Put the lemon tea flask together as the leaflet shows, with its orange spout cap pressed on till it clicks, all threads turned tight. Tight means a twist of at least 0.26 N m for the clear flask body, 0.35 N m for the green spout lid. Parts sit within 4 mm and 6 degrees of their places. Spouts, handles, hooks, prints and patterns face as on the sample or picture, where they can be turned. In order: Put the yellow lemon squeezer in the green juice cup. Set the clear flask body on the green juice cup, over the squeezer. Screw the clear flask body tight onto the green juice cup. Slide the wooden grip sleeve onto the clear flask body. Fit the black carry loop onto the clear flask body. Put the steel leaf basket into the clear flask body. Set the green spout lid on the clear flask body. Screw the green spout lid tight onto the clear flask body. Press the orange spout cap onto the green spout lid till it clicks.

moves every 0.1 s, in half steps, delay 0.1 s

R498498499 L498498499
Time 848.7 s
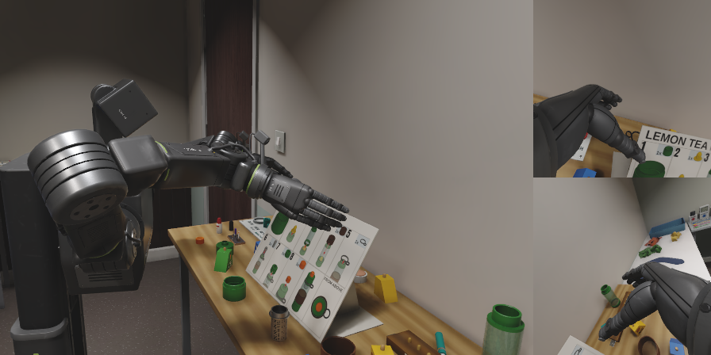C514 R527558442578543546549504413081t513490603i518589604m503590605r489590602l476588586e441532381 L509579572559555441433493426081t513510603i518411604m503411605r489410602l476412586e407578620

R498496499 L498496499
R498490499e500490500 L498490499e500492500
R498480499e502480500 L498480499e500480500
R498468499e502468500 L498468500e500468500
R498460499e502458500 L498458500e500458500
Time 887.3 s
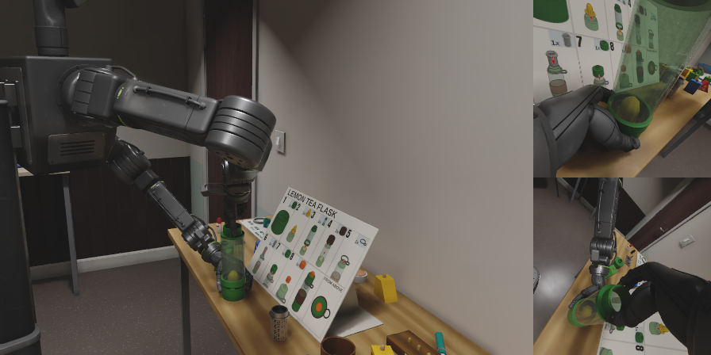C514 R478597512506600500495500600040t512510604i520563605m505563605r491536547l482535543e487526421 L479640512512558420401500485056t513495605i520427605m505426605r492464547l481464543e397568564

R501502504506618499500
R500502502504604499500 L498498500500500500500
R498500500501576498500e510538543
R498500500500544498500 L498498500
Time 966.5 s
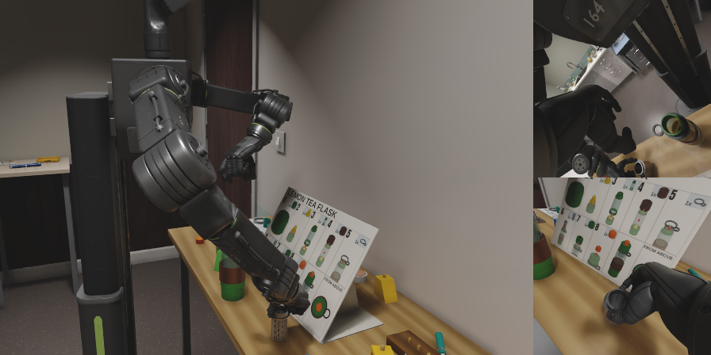C514 R509628467470589535577501563022t512514605i513562605m505537562r492534555l483533550e466534405 L483566506503599487585504552018t513482591i514440591m505464562r492467555l482467550e503527595

R501432514t501512498i501490498
R502414524t501508499i501492499m500500497r500500498l501500498
R505398538t501507499i501493499r500500498
R507388546t501508499i501492499m500500497r500500498l500500498
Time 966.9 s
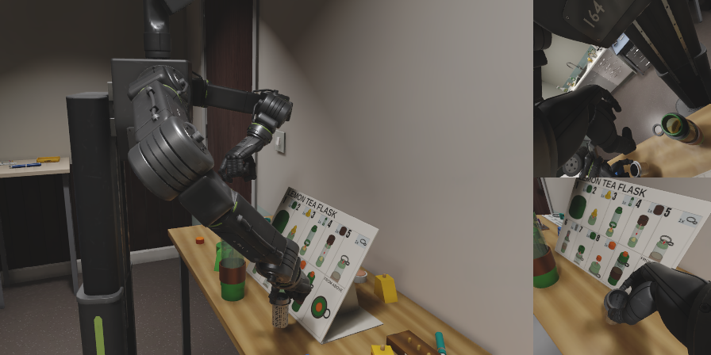C514 R509616469470588535576500565021t513516604i513562605m505537559r492534552l483533547e464526402 L483566506503599487585504552018t513482591i514440591m505464562r492467555l482467550e503527595

R508382550t501510498i501490498m500500497r500500498l500500498
R508382550t501511498i501488498r500500498
R508384550502500500500t501512498i501487498m500500498r500500498l500501498
R507388548t502514498i502486497m500500498r500500498
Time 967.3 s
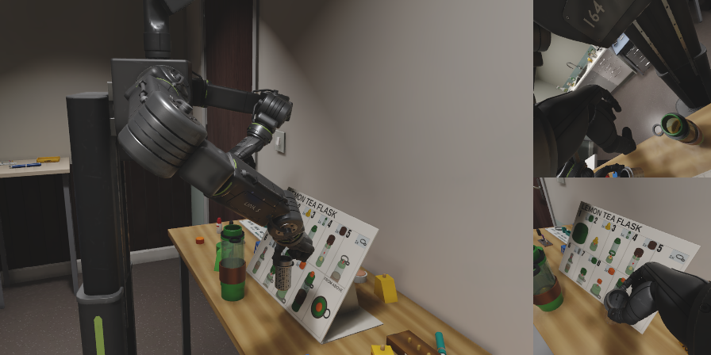C514 R511593478470589535576500565020t513516604i512561605m505537555r492534550l482533545e462519401 L483566506503599487585504552018t513482591i514440591m505464562r492467555l482467550e503527595

R506398544
R505410540m500501498r499501499l500501499
R503426532t501514497
R502442526
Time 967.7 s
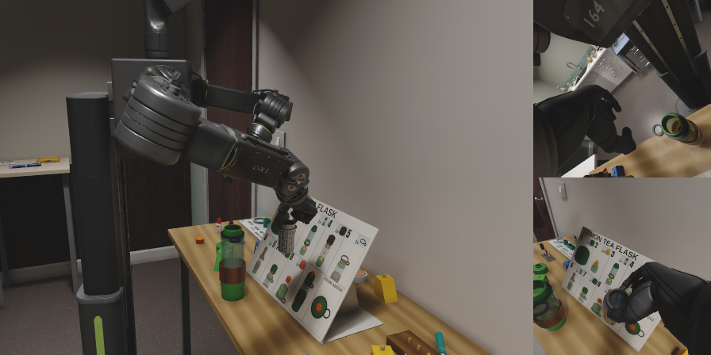C514 R512579484470589536576500565021t513516605i513561605m505537553r492534548l482534544e462516401 L483566506503599487585504552018t513482591i514440591m505464562r492467555l482467550e503527595

R500464516
Rr500501499l500501499
hold
Rt501510498i500491498
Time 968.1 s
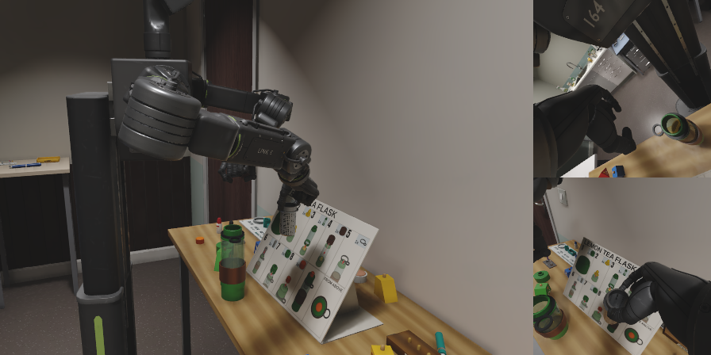C514 R513573487470588536576500565021t513516605i513561605m505538553r491535548l482535543e462516401 L483566506503599487585504552018t513482591i514440591m505464562r492467555l482467550e503527595

Rt501506499i500494499m500500501r500501500
Rl500499501 B499500501
Rm500500502r500500501 B492502509
Rl501499502 B478505523
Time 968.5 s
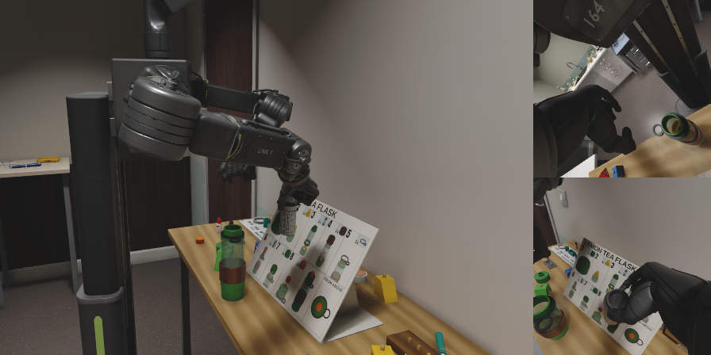C514 R513573487470588536576500565022t514515605i513561605m505538553r492536547l482535543e462516401 L483566506503599487585504552018t513482591i514440591m505464562r492467555l482467550e501527595

B463507538
B451509550
B444510557
B442510559
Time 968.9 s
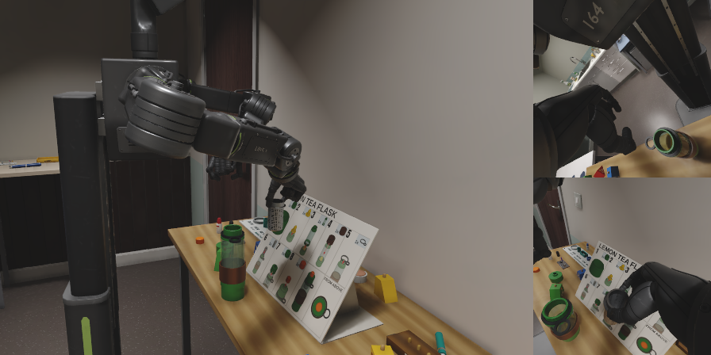C514 R500573499466588532568500574022t514515605i513561605m505538555r492535548l482534544e459515408 L468566514504599488578504562018t513482591i514440591m505464562r492467555l482467550e471527607

B447509555
B456508546
B469506532
B484503517
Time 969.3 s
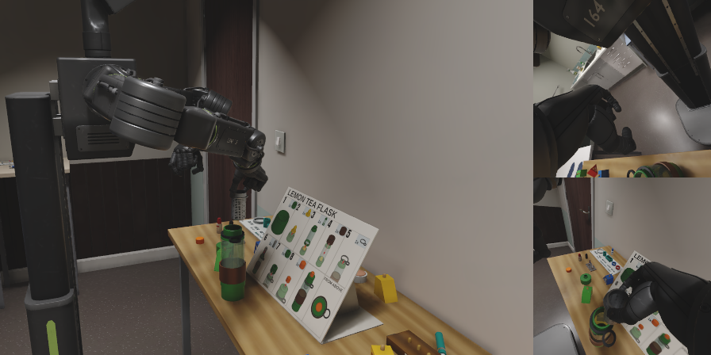C514 R480572512461588526556500583022t514515605i513561605m505538555r492535548l482534544e455516416 L446566522507599489568504573018t513482591i514440591m505464562r492467555l482467550e440527613

hold
hold
hold
hold
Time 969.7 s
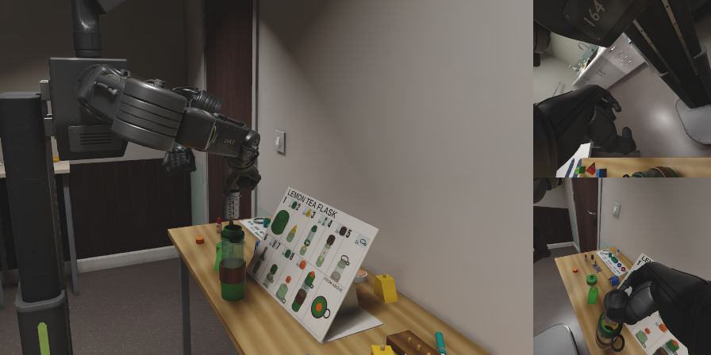C514 R480573513461588526554500584022t514515605i513561605m505538555r492535548l482534544e455516416 L445566522506599489567504574018t513482591i514440591m505464562r492467555l482467550e439527613

hold
hold
hold
Rt499506499m500499501r500500501
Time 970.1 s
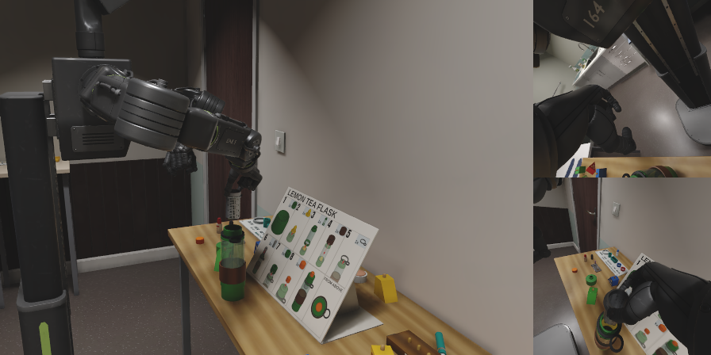C514 R479573513461588526555500584022t514515605i513561605m505538555r492535548l482534544e455516416 L444566522507599489567504574018t513482591i514440591m505464562r492467555l482467550e439527613

hold
hold
hold
hold
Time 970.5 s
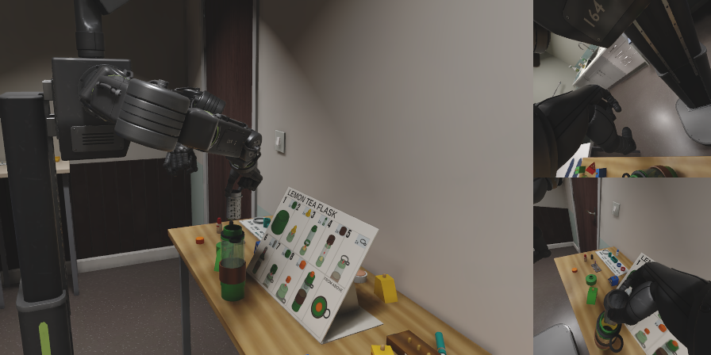C514 R479573513461588526554500584021t512515604i513561605m505537555r492535549l482534545e455516416 L445566522506599489567504574018t513482591i514440591m505464562r492467555l482467550e438527613

R496508501
R496516499
R498520499500502500500
R498518499
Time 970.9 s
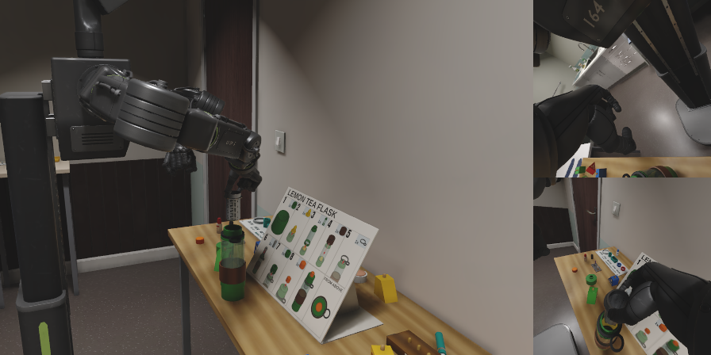C514 R479575513461588526554500584021t512515604i513561605m505537556r492535549l482534545e455516416 L445566522507599489567504574018t513482591i514440591m505464562r492467555l482467550e438527613

hold
Rt502507500
hold
hold
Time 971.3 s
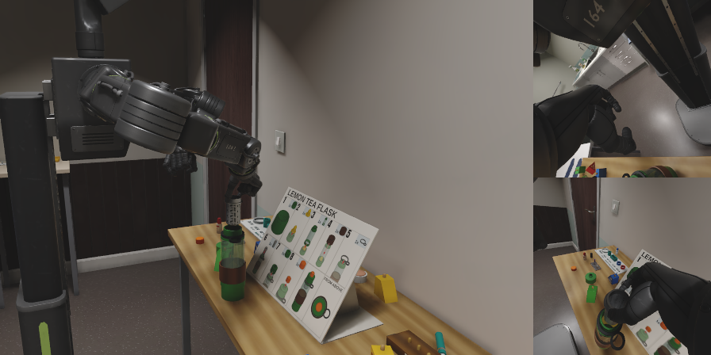C514 R479577512461588526555500583021t513515605i513561605m505537556r492535549l482534545e455517416 L445566522506599489567504574018t513482591i514440591m505464562r492467555l482467550e438527613

hold
R495510503498500499500
R493518506
R493524506498500499500
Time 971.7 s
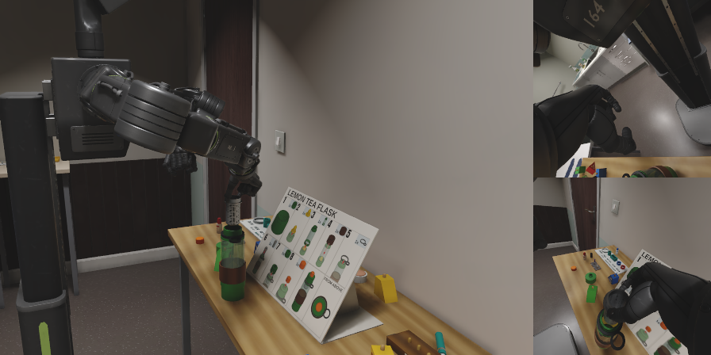C514 R479577513461588526555500583021t514515605i513561605m505537556r492535549l482534545e456518416 L445566522506599489567504574018t513482591i514440591m505464562r492467555l482467550e438527613

R495520503t500507499
R496514501
hold
hold
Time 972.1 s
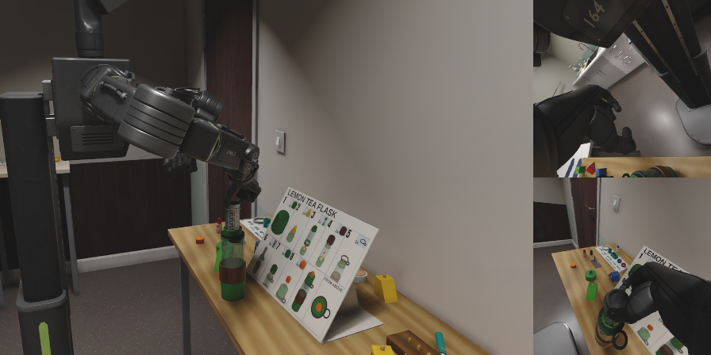C514 R479581513461589525555500583021t513515605i513561605m505537556r492535549l482534545e457519417 L445566522506599489567504574018t513482591i514440591m505464562r492467555l482467550e438527613

hold
R496514501
R496532501
R496546501
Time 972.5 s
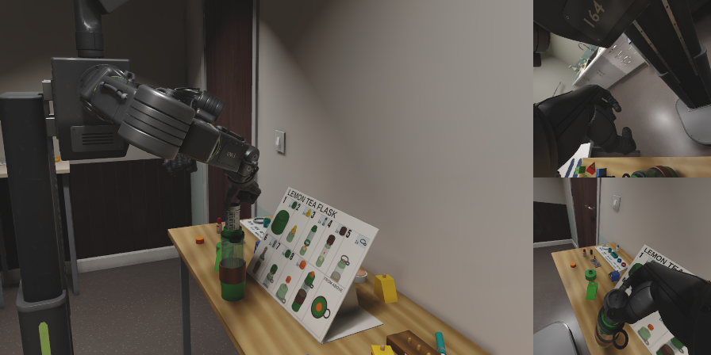C514 R479583513461589525555500583021t513515605i513561605m505537556r492535549l482534545e457520417 L445566522506599489567504574018t513482591i514440591m505464562r492467555l482467550e438527613

R498548500
R498544500
R496538501
R496528501
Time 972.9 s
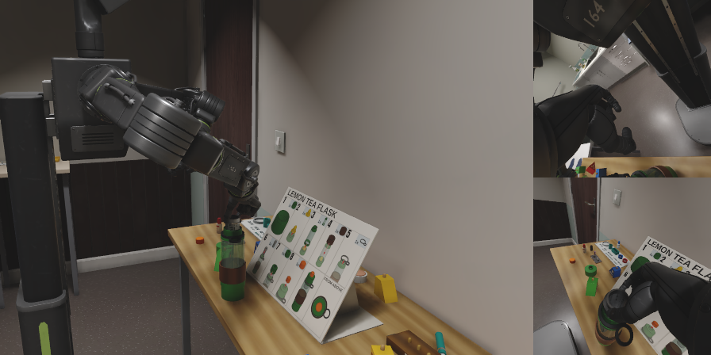C514 R479592513461589525555500583021t513515605i513561605m505537556r492535549l482534545e459523419 L445566522506599489567504574018t513482591i514440591m505464562r492467555l482467550e438527613

R497520503
hold
hold
Ri501493499
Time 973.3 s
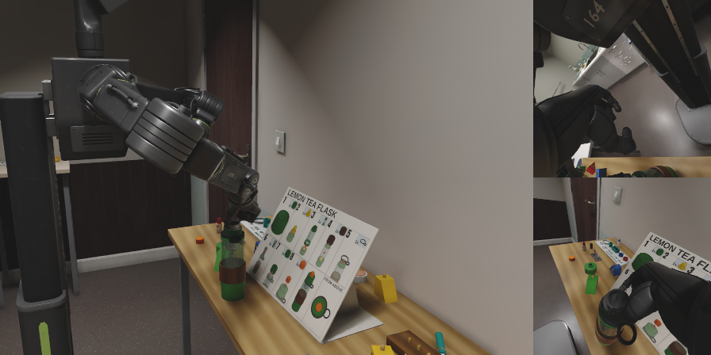C514 R479594513461589525555500583021t513515605i513561605m505537556r492535549l482534545e459524419 L445566522507599489567504574018t513482591i514440591m505464562r492467555l482467550e438527613

Rt500509498i501492498m500500499r500500499
Rt500510498i501490498m500501498l500501499
Rt500508499i501492499
Rt500503500i500497500m500500501l500500499
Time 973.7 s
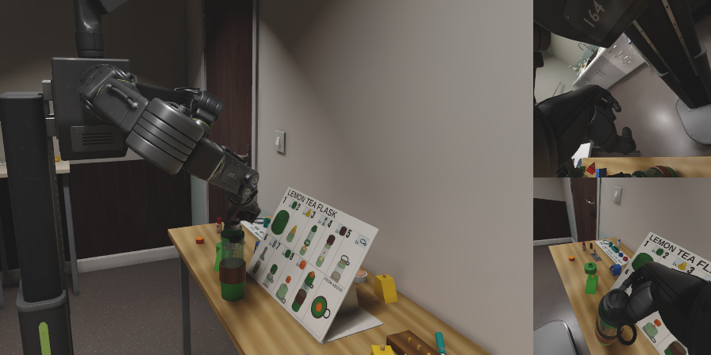C514 R479594513462589525555500583021t513515605i513561605m505538554r492535549l482535544e459524419 L445566522506599489567504574018t513482591i514440591m505464562r492467555l482467550e438527613

Rt500499500i500501500r500500501l500499501
Rt500498500i500502500
R498500499498502500500t500498500i500502500
Rt500497500i500503500
R496498501t500494500i500506500m500500501r500500501
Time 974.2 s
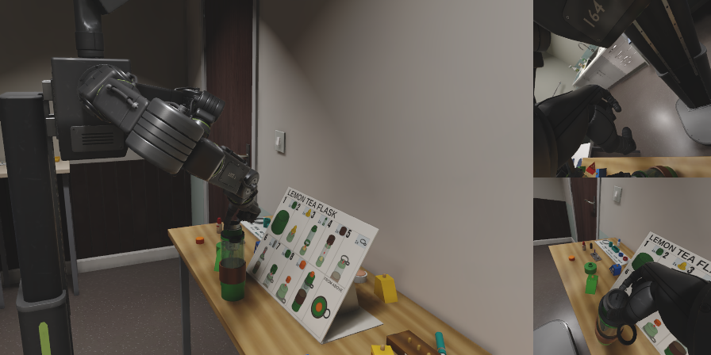C514 R479594513461589525556501583024t513513605i513563605m505537556r492535550l482534545e459524419 L445566522506599489567504574018t513482591i514440591m505464562r492467555l482467550e439527613

R497484503i500509500m500499504r500500502l501499502
R497470503501498498500i499508500m500500505l500499503
R496456501t499499500i499503500m500500505l500499503
R496456501i500499500r500500502l500500503
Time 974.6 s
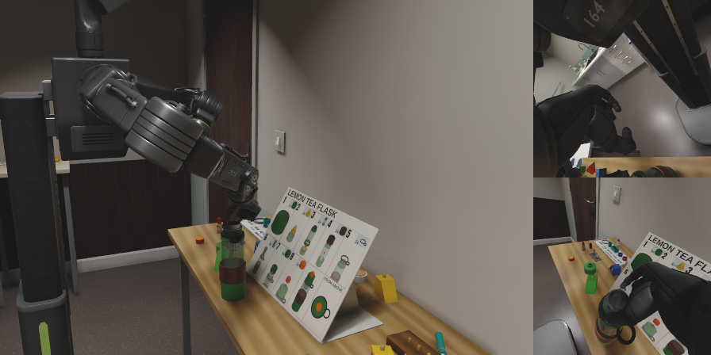C514 R479590513462589525555500583034t513508605i513572605m505537560r492535551l482533548e458522418 L445566522506599489567504574018t513482591i514440591m505464562r492467555l482467550e439527613

R496468501i500498500m500500502
hold
Rr500500502
hold
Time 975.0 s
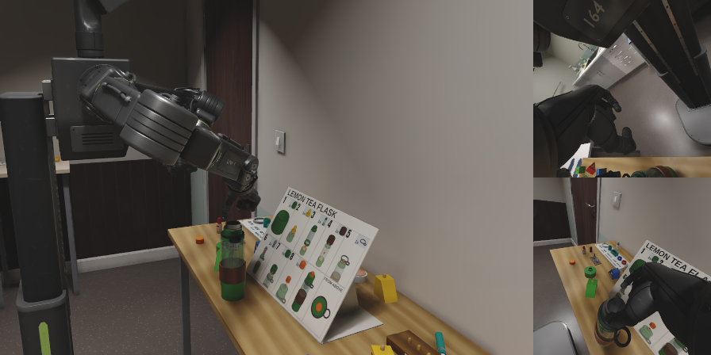C514 R479586513462589525555500583033t512508605i513570605m505537562r492535554l482533549e458521418 L445566522506599489567504574018t513482591i514440591m505464562r492467555l482467550e438527613

hold
Rr500499501
Rt500498500i501503501m500500504
Rt500493500i503509501m499503519
Rt500486499i505513500m499523536
Rt500484499i505514499m500544538
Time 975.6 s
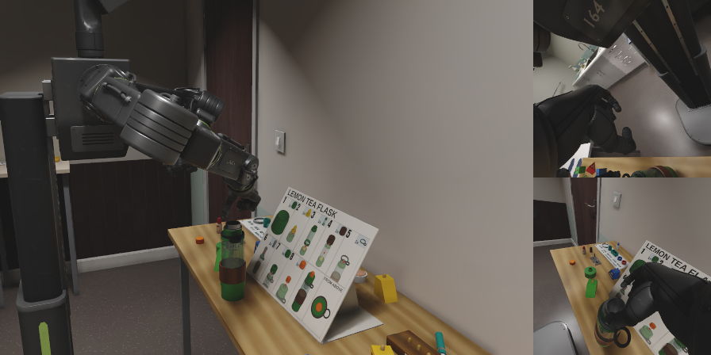C514 R479586513462589525555500583044t512502605i515578606m504539581r492534555l482533550e458521418 L445566522506599489567504574018t513482591i514440591m505464562r492467555l482467550e438527613

Rt500487498i505511498m501548524
Rm501532507
Rm501516500
hold
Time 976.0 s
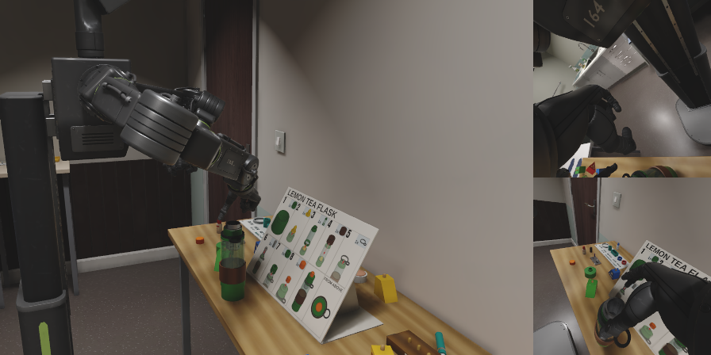C514 R479586513462589525555500583081t512490603i520589604m505585605r492534555l482533550e458521418 L445566522506599489567504574018t513482591i514440591m505464562r492467555l482467550e438527613

hold
hold
Lt501501503i500496505m500500503
Lt501509510i501488512m499496519
Lt502520513i501478513m499477536
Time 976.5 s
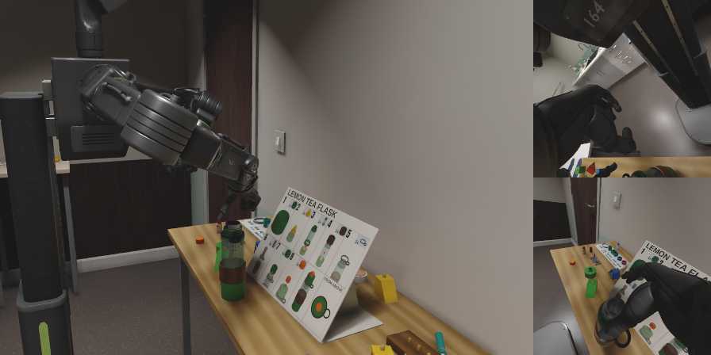C514 R479586513462589525555500583081t512489603i520589604m506589605r492534555l482533550e458521418 L445566522506599489567504574022t514484594i514435597m505464568r492467555l482467550e438527613

Lt501524510i503476507m500456538
Lt499519504i505486502m501452524
Li505493499m501468507
Lt498505499m501484500
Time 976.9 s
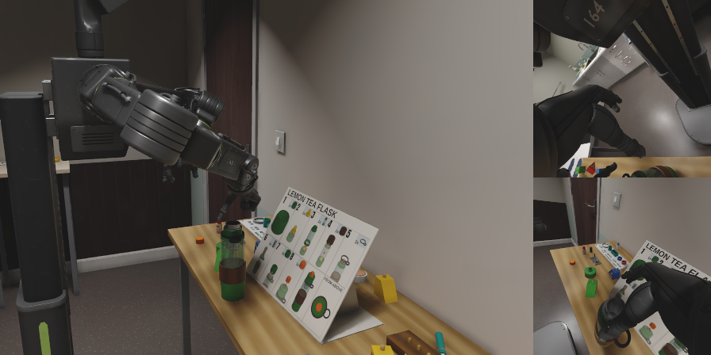C514 R479586513462589525555500583081t512489603i520589604m506589605r492534555l482533550e458521418 L445566522506599489567504574081t514508604i519412605m505417606r492467555l482467550e438527613

hold
hold
L495498524505490505500t499495501i500505501m500504500
L495498548509478512500t500491503i500506502m500503501
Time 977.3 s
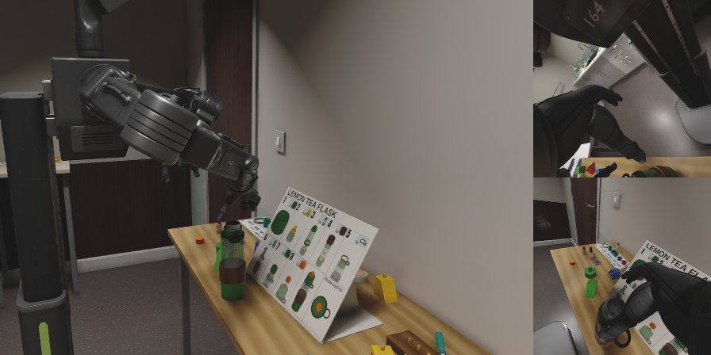C514 R479586513462589525555500583081t512489603i520589604m506589605r492534555l482533550e458521418 L445566523506599490566504575081t513510603i520412604m505412605r492467555l482467550e438527614

L495500575515466519500t500496501i500504501m500502500
L495500592516458523500m500502500
L495500600517454527500
L496498604515452529500
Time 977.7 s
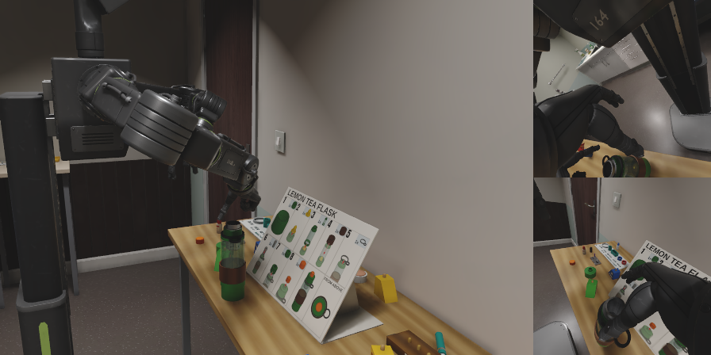C514 R479586513462589525555500583081t512489603i520589604m506589605r492534555l482533550e458521418 L444566540492600499543504590077t513505605i520416605m505416605r492467555l482467550e431525626

L498498603514452532500
L502500602512452532500
L512500594510452533500
L524502585506452534500e454474540
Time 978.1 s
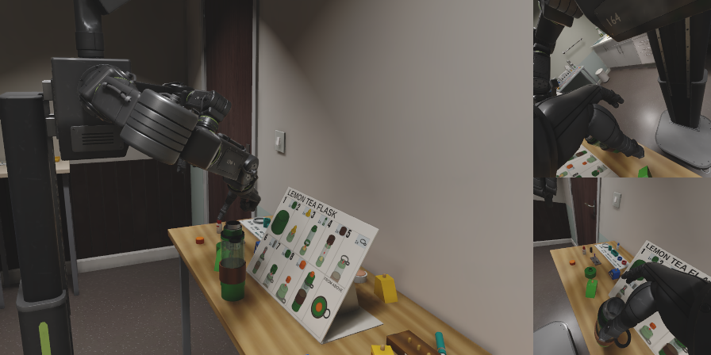C514 R479586513462589525555500583081t512489603i520589604m506589605r492534555l482533550e457521418 L444566556475597501517503598077t513506604i520416605m505416605r492467555l482467550e419523638

L543500570503452532500
L562500555502452533500
L579502539500452533500
L590504524498452533500e528502479
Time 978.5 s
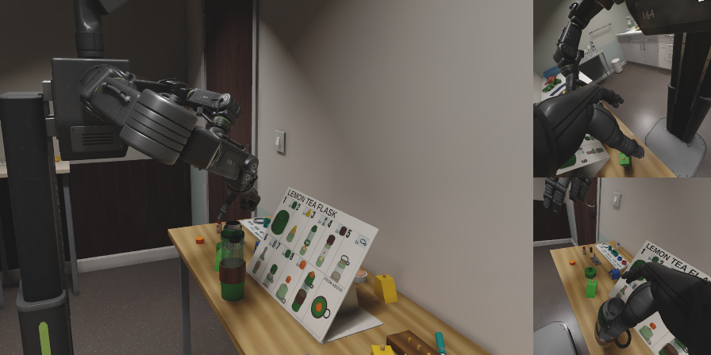C514 R479586513462589525555500583081t512489603i520589604m506589605r492534555l482533550e457521418 L454566566457590492487503599077t513506604i520416605m505416605r492467555l482467550e416521640

L589512510493452532500e535502473
L582522497491452531500e534508471
L568536484488452529500e527526473
L553548471488450528500
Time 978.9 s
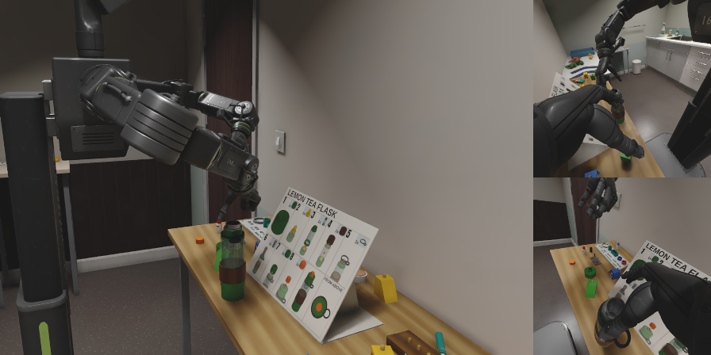C514 R479587513462589525555500583081t512489603i520589604m506589605r492534555l482533550e457521418 L469569566445579473459502591077t513506604i520416605m505416605r492467555l482467550e421522636

L536560454486450526500
L523570443484450526500
L514578437479450525500
L511582434477450524500
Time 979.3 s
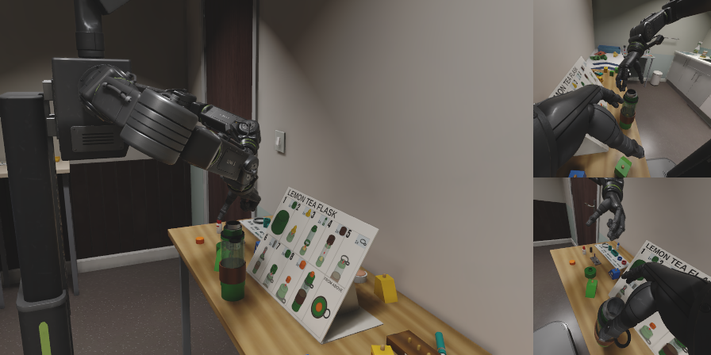C514 R479586513462589525555500583081t512489603i520589604m506589605r492534555l482533550e457521418 L474580557444565449433501575077t513506604i520416605m505416605r492467555l482467550e423532632

L509582432474450521500
L508582430474450519500
L506582431473450517500
L506582431473450517500
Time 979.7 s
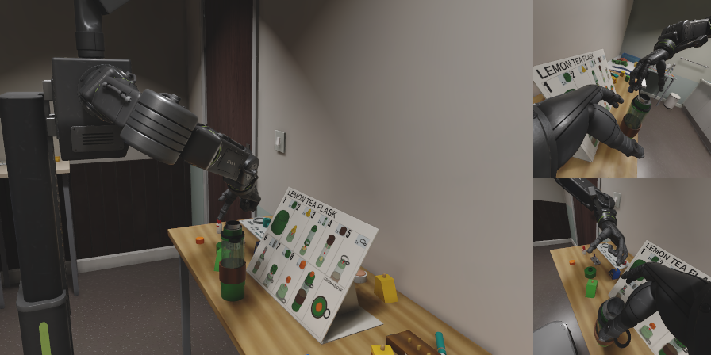C514 R479586513462589525555500583081t512489603i520589604m506589605r492534555l482533550e457521418 L477594544455549425414501552077t513506604i520416605m505416605r492467555l482467550e419547627

L505578435472452513500
L504572437472454511500
L503562444475460508500
L501552452479466505500
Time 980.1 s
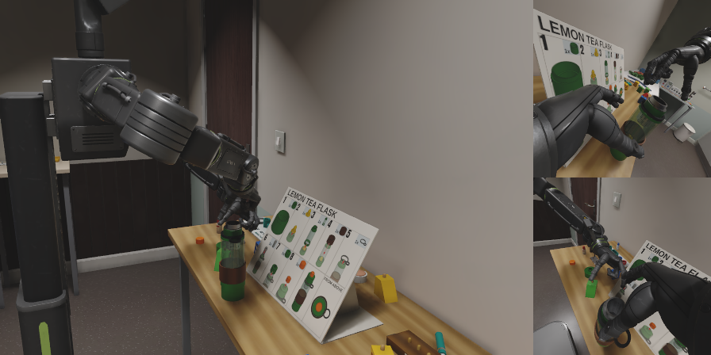C514 R479586513462589525555500583081t512489603i520589604m506589605r492534555l482533550e457521418 L479606533474532409404500527077t513506604i520416605m505416605r492467555l482467550e412564618

L499540463484474502500
L499530471488480501500
hold
L498506492496494501500
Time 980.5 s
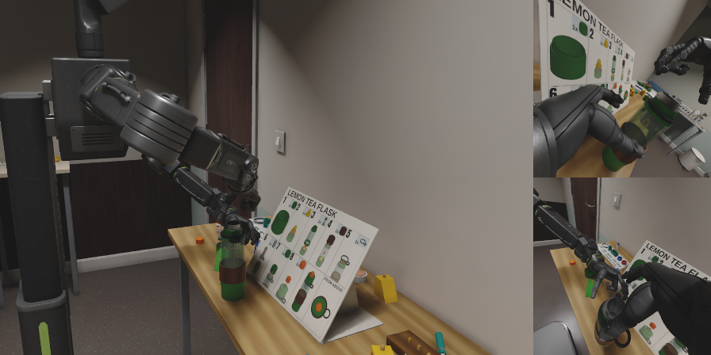C514 R479586513462589525555500583081t512489603i520589604m506589605r492534555l482533550e458521418 L480612528486524404401500515077t513506604i520416605m505416605r492467555l482467550e407572611

hold
hold
hold
R491482525498496499500t500509502i500495501m500495500
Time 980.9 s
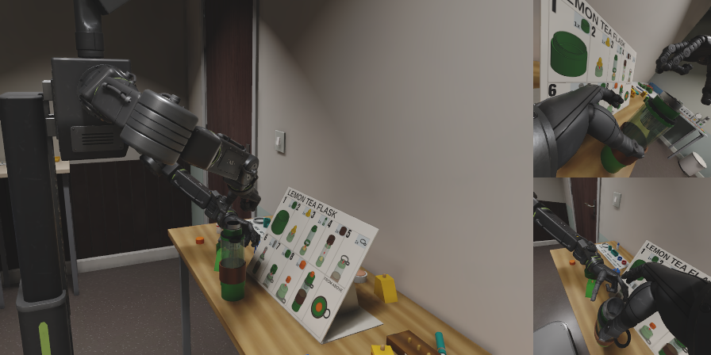C514 R479586513462589525555500583081t512489603i520589604m506589605r492534555l482533550e458521418 L480612527487524404401500513077t513506604i520416605m505416605r492467555l482467550e407573610

R488466552495492495500
R481452583494486491500i500495501m500495500
R479448604493484487500i500496500m500495500
R475454619492482485500t500504500i500498500m500498500e580552588
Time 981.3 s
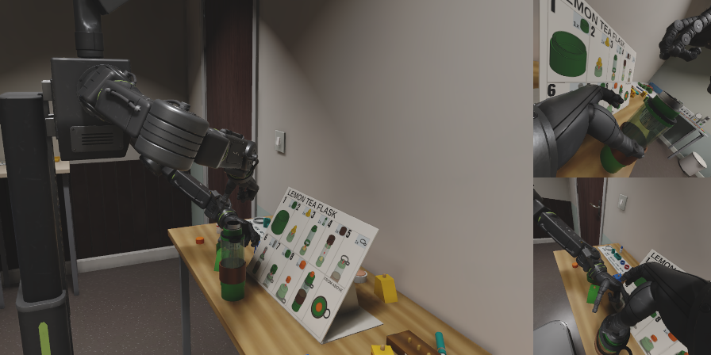C514 R476580524464591519549501587073t512498605i520583606m506583605r492534555l482533550e465527424 L480612527487524404401500513077t513506604i520416605m505416605r492467555l482467550e407573610

R474462625492480483500t500500499m500498500
R473476630494480483500t500502500i500499500m500498500
R471490630494480485500t500498500m500499500
R471510628494480483500
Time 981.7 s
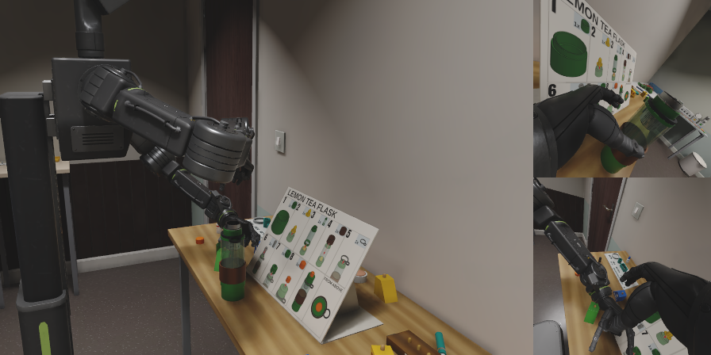C514 R473575546471595511539501592069t512499605i520581605m505581605r492534555l482533550e479536445 L480612527487524404401500513077t513506604i520416605m505416605r492467555l482467550e407573610

R471530622496478482500
R474560607495478481500
R478586588496478482500
R480608564496480482500
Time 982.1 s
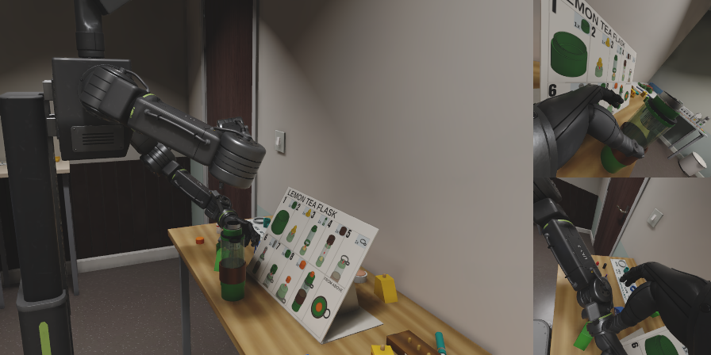C514 R469584566480598504526501597070t512498605i520581605m506581605r492534555l482533550e484545467 L480612528487524404401500513077t513506604i520416605m505416605r492467555l482467550e407573610

R498498499500500500500
hold
Rt502500500
hold
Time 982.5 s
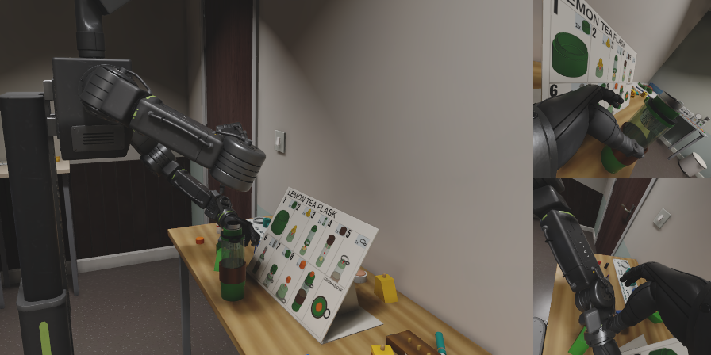C514 R469584566480598504526501597070t512498605i520581605m506581605r492534555l482533550e484545467 L480612527487524404401500513077t513506604i520416605m505416605r492467555l482467550e406573610

hold
L495498505
L477498524508496498500
L455498546516490498500
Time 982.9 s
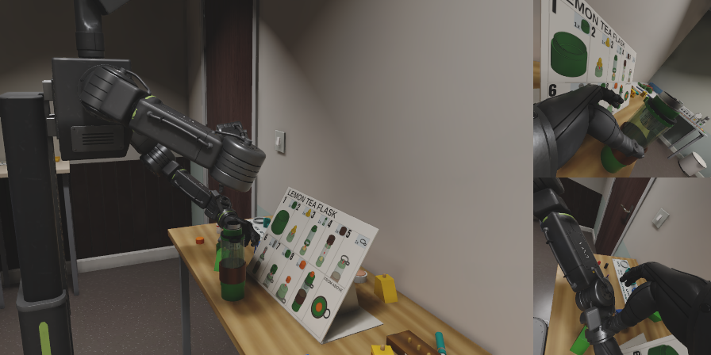C514 R469584566480598504526501597070t513498605i520581605m506581605r492534555l482533550e484545467 L479612528487525404401500513077t513506604i520416605m505416605r492467555l482467550e406573612

L432498570524486498500
L417500585528484497500
L408500596533482498500
R497504503 L406500598533480498500
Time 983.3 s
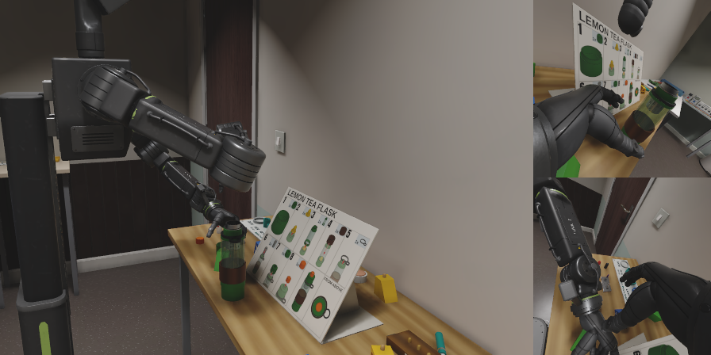C514 R469584566480598504526501597070t513498605i520581605m506581605r492534555l482533550e484545467 L467613542497541409400500503077t513506604i520416605m505416605r492467555l482467550e394566628

R496526509499496496500 L406498598533480500500
R494552518498492492500 L406500596533482500500
R492582527499486488500 L406500596533482502500
R490602535499484486500e485538543 L406500596534482504500e423424555
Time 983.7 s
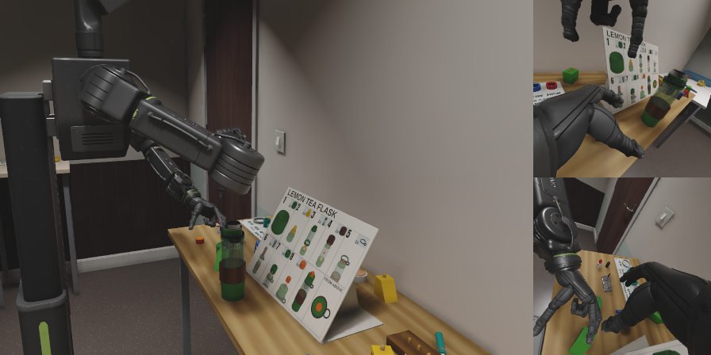C514 R469592568483599503522501598070t513498605i520581605m506581605r492534555l482533550e483549470 L451613560508558419400500490077t513506604i520416605m505416605r492467555l482467550e379555641

R486614538498482484500 L406500596534480504500e422424545
R487616540498482484500 L406500596534480506500
R488612538500482484500 L408502596534480506500
R489602533500484484500 L411502593533482509500
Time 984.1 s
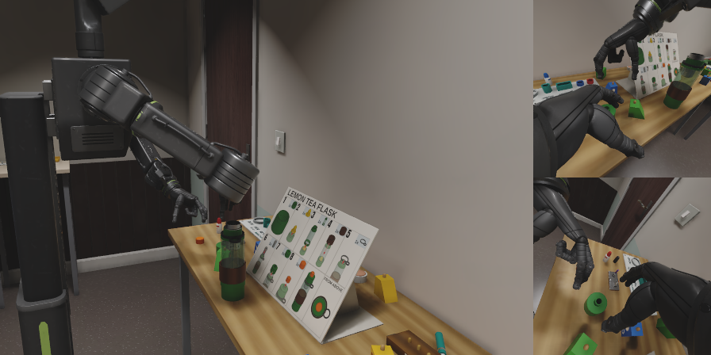C514 R467612576492600500511501599070t513498605i520581605m505581605r492534555l482533550e479556479 L435614578515574434402500478077t513506604i520416605m505416605r492467555l482467550e365542648

R492588527501486485500 L417502583530484507500
R493572522502490489500 L427502573527486508500
R495554515500492492500 L440502559522488507500
R496538511501494494500 L453502546516490507500
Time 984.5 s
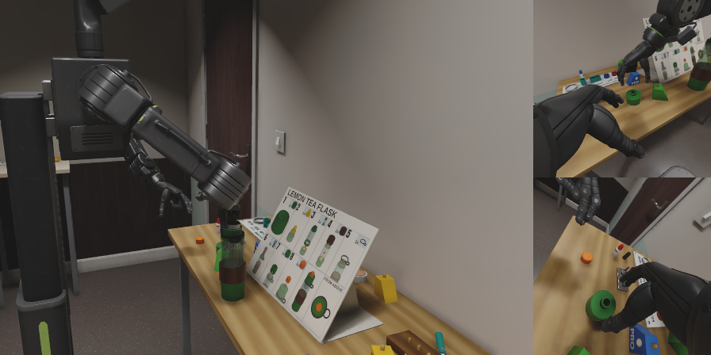C514 R466626580498600500504500600070t513498605i520581605m506581605r492534555l482533550e475561486 L422614592517584449405500469077t513506604i520416605m505416605r492467555l482467550e352531649

R497522505 L472500527509494504500
hold
hold
R500498498
